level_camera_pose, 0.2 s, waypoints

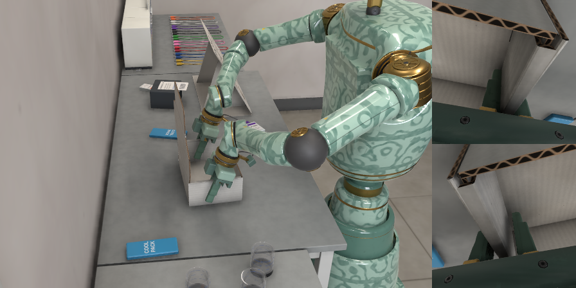R -57 823 1319, -35 93 -7, 19 -1 -98, 24. L -14 830 1093, -35 93 -7, 20 0 -98, 9. Base. Camera 856, 0 51 86, 100 -1 0
R486706580465593493519499402024 L496707523465593493520500402009 B500500500

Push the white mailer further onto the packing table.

L497709523465593492520499402008
